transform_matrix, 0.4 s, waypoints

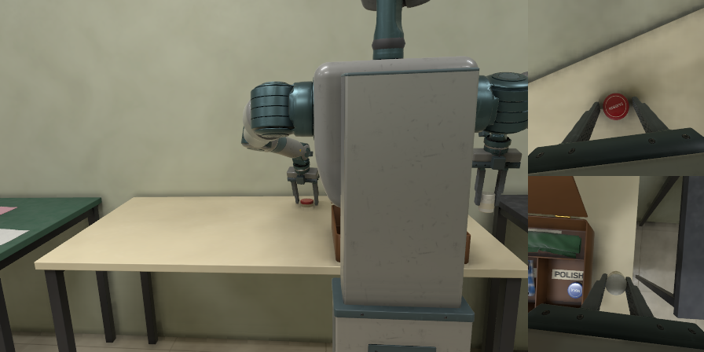R 439 -375 150, 18 0 -98, -7 -100 -1, 41. L 869 190 20, 36 -9 -93, -26 -96 -1, 76. Base. Camera -833 147 535, 97 13 -23, 12 -99 -4
right matrix: 0.982 -0.070 0.176 0.439 -0.072 -0.997 0.001 -0.375 0.175 -0.014 -0.984 0.150; gripper: 0.041
left matrix: 0.893 -0.264 0.364 0.869 -0.247 -0.965 -0.094 0.190 0.376 -0.006 -0.927 0.020; gripper: 0.076
base: 0.000 0.000 0.000

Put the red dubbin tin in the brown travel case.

right matrix: 0.982 -0.070 0.176 0.439 -0.072 -0.997 0.000 -0.375 0.175 -0.013 -0.984 0.150; gripper: 0.037
left matrix: 0.894 -0.264 0.363 0.869 -0.247 -0.964 -0.093 0.190 0.375 -0.006 -0.927 0.019; gripper: 0.072
